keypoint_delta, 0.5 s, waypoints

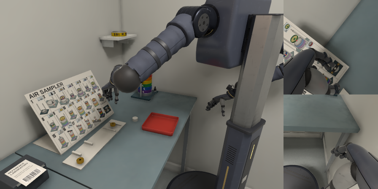R 477 585 1066, -25 93 -28, -59 8 80, 96, tips 15 -12 123, 21 106 124, 4 106 125, -13 107 122, -28 104 102. L -169 455 974, 0 100 0, 68 0 -73, 42, tips 15 -19 124, 24 -75 125, 6 -75 125, -10 -40 66, -22 -39 60. Camera 572, 0 40 92, 100 1 0

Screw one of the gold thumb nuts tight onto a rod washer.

R500500500t500500500i500500500m500500500r500500500 L509546399521500529477500473t500500500i500500501m500500500r500500500l500500500
